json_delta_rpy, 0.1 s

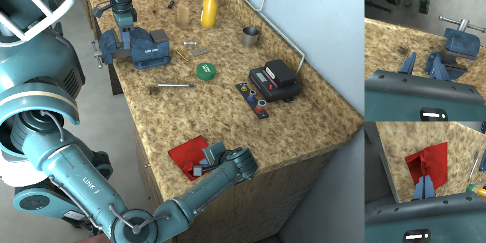R 453 -278 400, -14 59 -80, -20 77 60, 3. L 327 203 541, 0 0 -100, -2 100 0, 45. Base. Camera 184 -730 1180, 25 61 -75, 94 -33 5

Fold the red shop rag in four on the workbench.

{"right": {"position": {"x": 0.3, "y": -1.2, "z": -0.1}, "grip": 0.17}}
